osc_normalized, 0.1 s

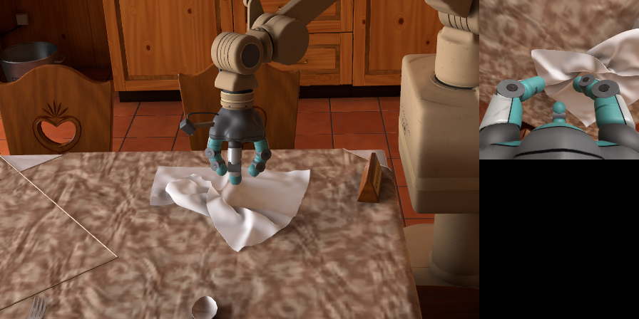R 552 551 887, 4 19 -98, 0 -98 -19, 47, tips 0 -34 119, 29 17 120, -30 17 120. Camera 424 1849 1603, 8 -88 -47, -100 -7 -5

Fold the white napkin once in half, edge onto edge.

[-0.033, 0.081, -0.021, -0.055, 0.002, -0.003, 0.28, 0.000, 0.000, 0.000, 0.000, 0.000, 0.000, 0.000, 0.000, 0.000]
